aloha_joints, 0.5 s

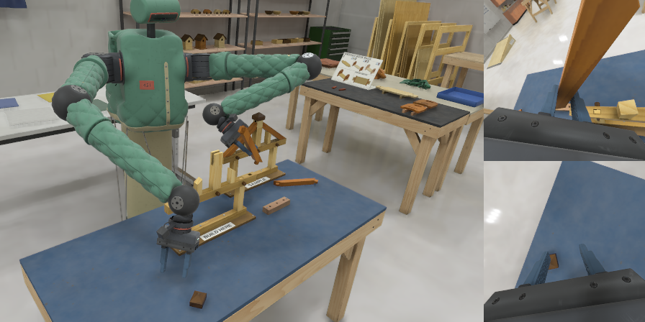R joints 94 16 -118 58 -93 65 83, 1059 -144 884, 27 -20 -94, -60 -80 0, 56. L joints 105 46 -118 133 -138 109 86, 679 265 1051, 61 58 -54, 23 -78 -57, 24. Torso joints 696. Base. Camera 1867 -349 1651, -81 39 -44, 40 91 8
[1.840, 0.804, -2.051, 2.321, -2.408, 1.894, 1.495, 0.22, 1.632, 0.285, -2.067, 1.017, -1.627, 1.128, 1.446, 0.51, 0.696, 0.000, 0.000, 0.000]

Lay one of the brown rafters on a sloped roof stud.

[1.955, 0.505, -2.272, 2.240, -2.288, 1.998, 1.478, 0.01, 1.634, 0.284, -2.068, 1.021, -1.629, 1.128, 1.450, 0.51, 0.696, 0.000, 0.000, 0.000]
